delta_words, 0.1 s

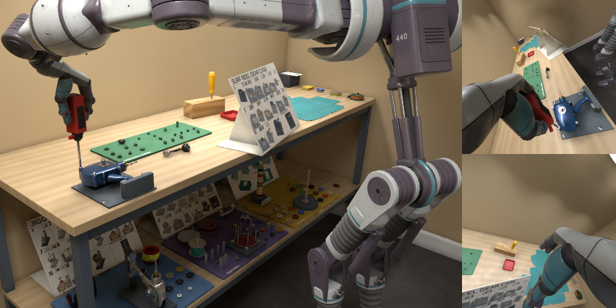R 165 17 1769, 0 100 0, -44 0 90, 119, tips 21 -14 152, 30 130 154, 6 130 155. L -425 364 1174, 0 100 -3, -47 -2 -88, 36, tips 22 -29 153, 29 -85 154, 5 -85 154. Base. Camera 584, 1 37 93, 100 -3 0

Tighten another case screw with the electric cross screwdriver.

R right 1 down 1 away 1t500500500 L up 6 away 1 ccw 8 close 15t494466489i500523493m500508497 B500500500
